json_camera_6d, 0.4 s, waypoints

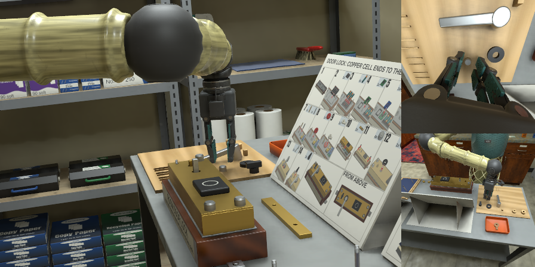R 50 45 1334, 8 97 21, 99 -6 -12, 28. Camera 381, -8 -97 -21
{"arm": {"position": [0.050, 0.045, 1.334], "rotation": [0.108, -0.217, 0.970, 0.991, -0.058, -0.123], "gripper": 0.028}}

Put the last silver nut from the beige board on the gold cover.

{"arm": {"position": [0.051, 0.064, 1.339], "rotation": [0.109, -0.219, 0.970, 0.990, -0.060, -0.125], "gripper": 0.028}}
